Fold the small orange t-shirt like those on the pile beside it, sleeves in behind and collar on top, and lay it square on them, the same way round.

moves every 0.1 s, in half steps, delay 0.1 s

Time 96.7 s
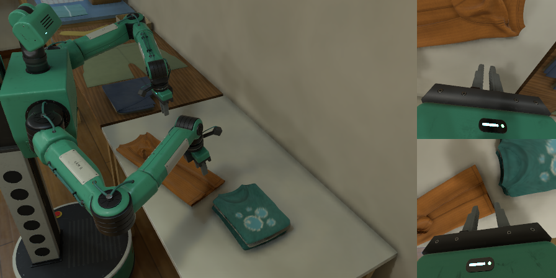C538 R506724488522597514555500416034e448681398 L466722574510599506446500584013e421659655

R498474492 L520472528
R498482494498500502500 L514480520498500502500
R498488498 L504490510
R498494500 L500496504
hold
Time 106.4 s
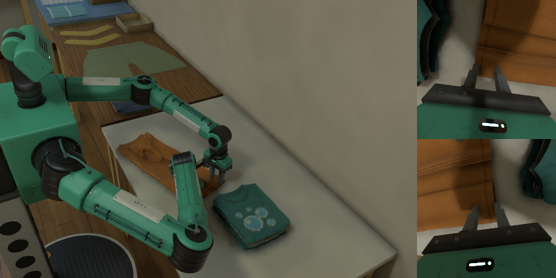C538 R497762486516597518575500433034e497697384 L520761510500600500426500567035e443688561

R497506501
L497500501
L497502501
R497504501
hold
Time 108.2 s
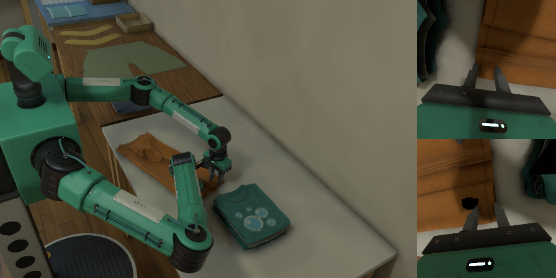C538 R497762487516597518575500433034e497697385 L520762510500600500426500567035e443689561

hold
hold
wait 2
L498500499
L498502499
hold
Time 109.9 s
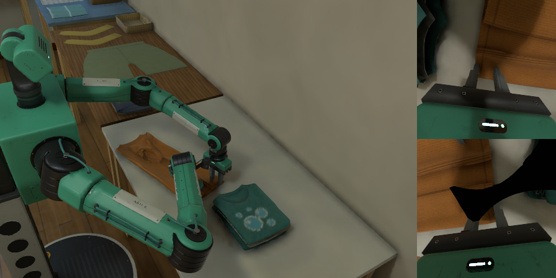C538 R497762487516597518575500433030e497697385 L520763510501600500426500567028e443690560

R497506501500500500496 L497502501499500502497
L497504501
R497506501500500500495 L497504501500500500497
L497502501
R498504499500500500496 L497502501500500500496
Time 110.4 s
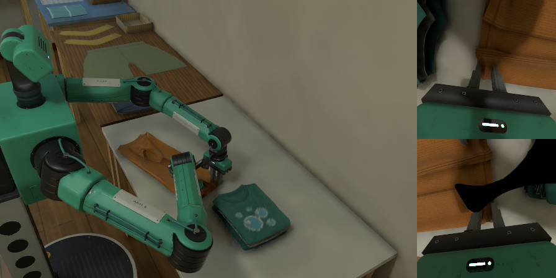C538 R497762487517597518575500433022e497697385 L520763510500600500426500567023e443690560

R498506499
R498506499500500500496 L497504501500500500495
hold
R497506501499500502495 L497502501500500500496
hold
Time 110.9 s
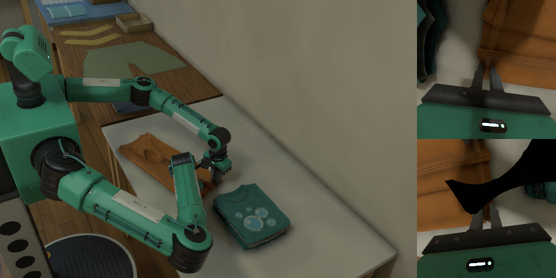C538 R497762487517597519575500434010e497697384 L520763510500600500426500567012e443690560

R498506499498500499495 L499504502500498500494
R498506499498500499495 L497504501500498500494
L497504501500500500500
hold
L497502501
R498506499500502500490
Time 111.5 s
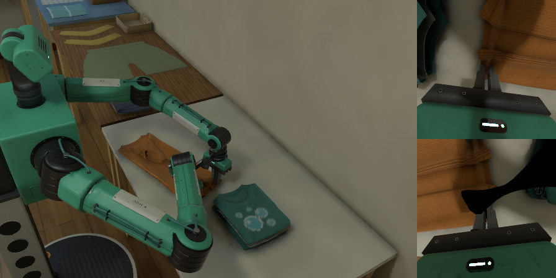C538 R497762487516597518575500434005e497697385 L520763510500600500426500567007e443690560

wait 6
L497504501
hold
hold
R497502501 L497500503
R494496504 L493494506
R489490506 L490488509
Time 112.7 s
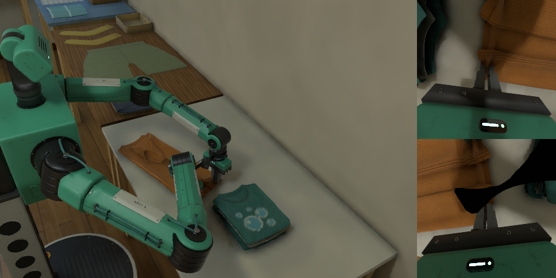C538 R497762487516597518574500433003e498697385 L519762510500600500426500567007e443690561

R486482509 L487480510
R484474513 L484472513
R482468514 L481468516
R477462519 L477464521
R474460522 L474460522501500498500
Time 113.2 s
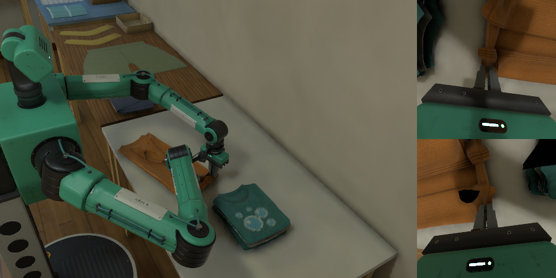C538 R493755491516597518574500433003e500696389 L515755514500600500426500567007e440685569

R472460523 L473458524
R472458521500498500500 L472458523
R472458523 L471458525502500501500e488470532
R472458523 L471458525
R471456525501500498500 L471456525501500498490
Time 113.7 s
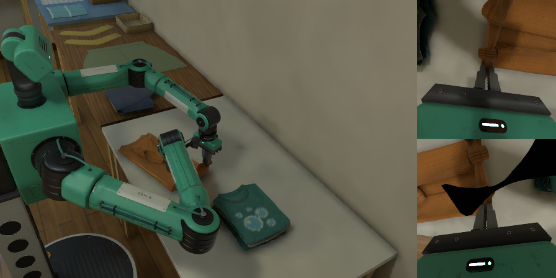C538 R486744497516597518575500434003e503693398 L508744521501600501426500567006e436677580

R470456527 L468456526
R470454527499500497500 L468454526501500498500
R470454527499500497500 L468452526501500496500
R468454528499500497500 L468452528
R468454528 L467456530501500496500e473472535
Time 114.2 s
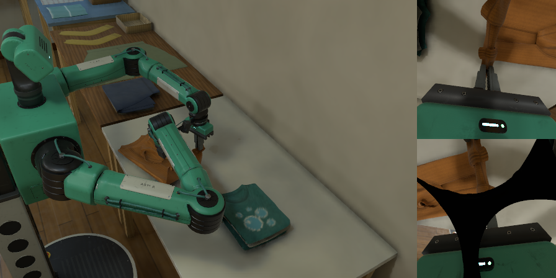C538 R478731504519597518575498433003e507687411 L500731528504600502426502567005e429670591

R467460530501500498500 L465460529e472472534
R465466529500500496500 L465464529499500497500e472482534
R465472529 L464470531499500497500e468488537
R464476531497500497500 L462478532499500497500e466492538
R462480532497500497500 L462482532498500495500e463494539
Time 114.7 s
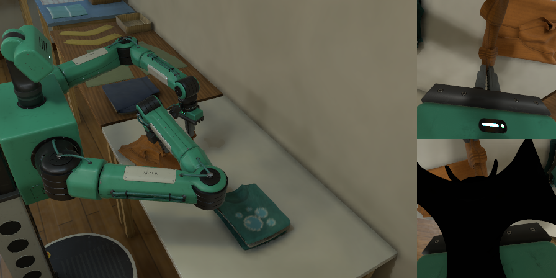C538 R469723511521596517574496433003e508683423 L492723536507600502426504567005e422665599

R461482534497500497500 L461482534496500494500
R461484534497500497500e495478569 L459484533
R461488534498500495500e493464562 L459488533496500499500
R462492532498500495500e490452558 L462490532495500496500
R462496530495500496500e488466558 L462496530495500496500
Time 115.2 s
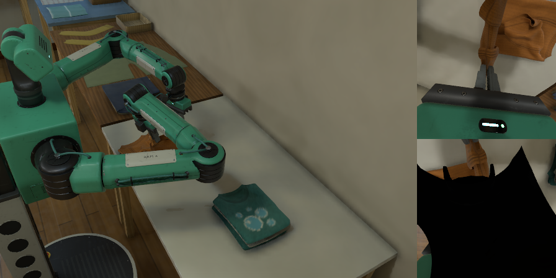C538 R458719522526596514574490433003e506673445 L480719546512599498426510566005e407664613

R465502529495500496500e486482557 L465504529497500497500
R468510528495498496500e483478555 L466512527496500494500
R468518526496498494500e478470556 L466518527496500494500
R466524525496500494500e478482556 L468522528496500494500
R468528526496500494500 L468528526495500496500
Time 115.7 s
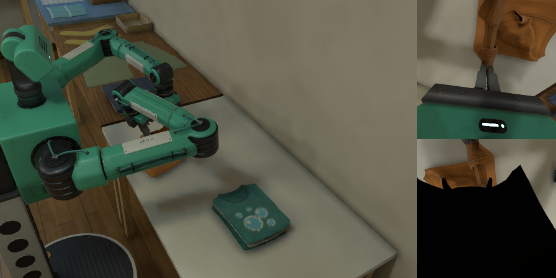C538 R450722529530595510574484434003e502667459 L472722554516599495427516566005e397667621

R469532524495500496500 L468532526495500496500
R470534522495500496500 L471534525494500493500
R472534523496500494500 L470536522496500494500
R472534523496500494500 L470534522496500494500
R470536522496500494500 L472534523496500494500
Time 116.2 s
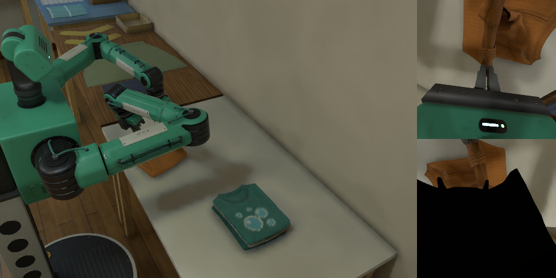C538 R442732537535594505573477435003e496669474 L463732561522597490428523565005e383674628

R472534523496500494500 L472534523495500496500
R472532521495500496500 L472532521495500496500
R473532519497500497500 L472532521496500494500e453512511
R473532519498500495500 L472534521498500495500
R473534519498498495500 L472532521497500497500
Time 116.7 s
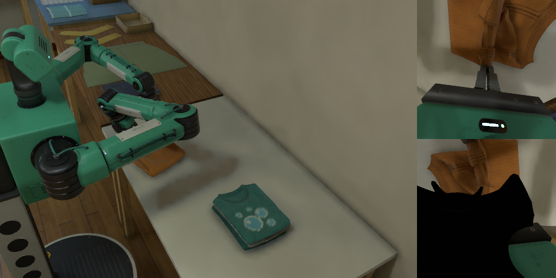C538 R433743544540592501571470436003e486675490 L455743569527595485429530564005e366680633

R475536520495498496500 L474534522495500496500
R476536518495500496500 L475536520495500496500
R476536518497500497500 L475538520498500495500
R476534517497500497500 L476534517498500495500
R480530514497500497500 L480528514497500497500
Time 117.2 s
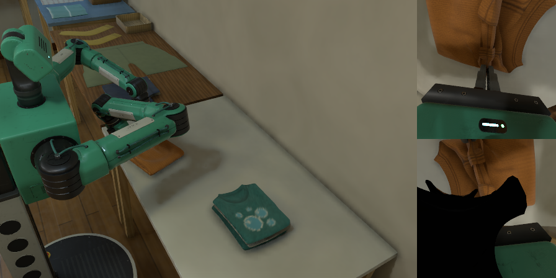C538 R427752549543590498570465438003e479680497 L448753575530594482430534563005e356685634

R486524509499500497500 L485524511
R489518506499500497500 L488520508499500497500
R491514505 L491514505
R492510503 L494508504
L497504501500500500500
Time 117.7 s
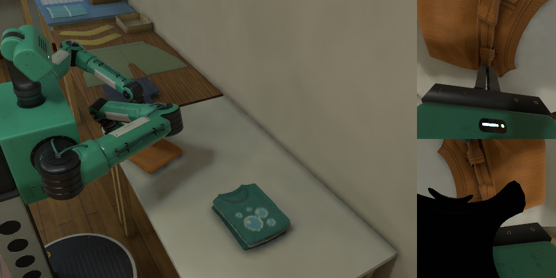C538 R424758552545589496569463438003e473683503 L445758578532593480431537562005e349688635

hold
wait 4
R500500496
R500500494
hold
hold
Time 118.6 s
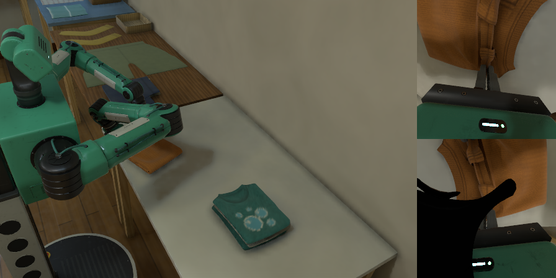C538 R424759552545589496569463438003e473684503 L445759578532593480431537562005e349688635

hold
R500496500501500498524 L499498497500498500524
R500494500 L497496497
R498494499 L497496497
R498494499 L499494497
R498494499
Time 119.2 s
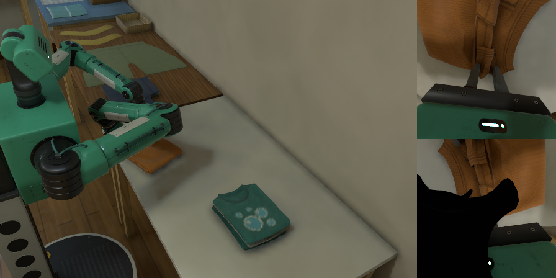C538 R424758552545589497569462438012e472683503 L445758578532593480431537562029e348688635

R498494499 L499494497
R500494500 L500494496
R500494500 L500494496
hold
L499498497
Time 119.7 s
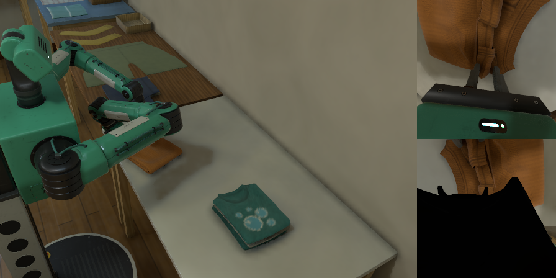C538 R423757553545589496569462438027e472683503 L445757578532593480431537562029e348687635

hold
hold
R499498497
hold
L500498496
L500498494
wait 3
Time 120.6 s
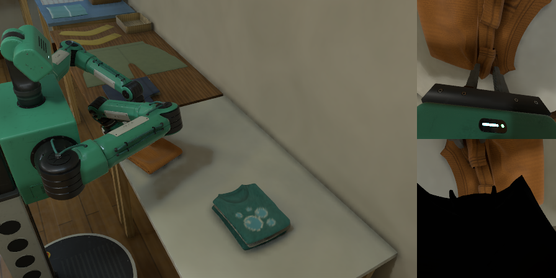C538 R423757553545589496569462438027e472683503 L445757577532593480431537562029e349688635

R496498500 L496496499
R494496504 L495496502
R491494505 L491492505
R489492506502500501500 L489490506
R489488506503500503500 L486488508
R490484505503502503500 L486486508502500501500
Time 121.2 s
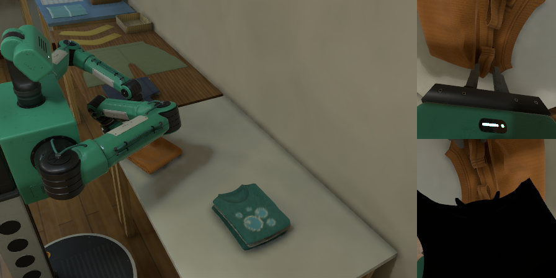C538 R422756555545589497569463438027e471682504 L443756578532593480431537562029e346687635

R493482502503502503500 L490482509
R496482500505502504500 L492480510501498503500
R503476493508504507500 L494478509499496504500
R508470484509506510500e532502472 L496474505498492506500
R515466478509508510500 L498472506497492507500
